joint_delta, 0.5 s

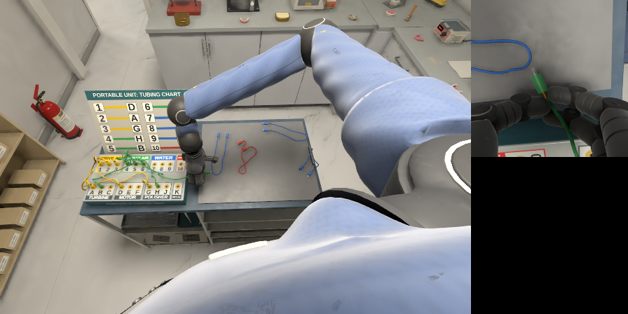R joints 72 30 -106 111 -72 -23 24, 569 -82 51, 0 0 -100, -83 56 0, 0, tips 0 -10 158, 15 6 160, -15 2 158. Torso joints 919. Base. Head -25 58. Camera 119 -35 900, 47 -22 -85, -43 -90 0

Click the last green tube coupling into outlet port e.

R487497496484511492485500t500505497i500494497m500498499 B500500500 E501500
